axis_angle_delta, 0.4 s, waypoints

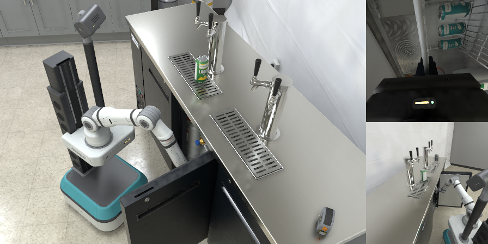R 703 316 691, 37 92 -12, -7 -11 -99, 8. Camera 1256 -775 2192, -42 56 -71, 79 62 2

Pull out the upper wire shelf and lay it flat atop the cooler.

position: -8.6 -3.0 9.0; rotation: -0.70 0.46 -0.55 14.5; gripper: 0.0
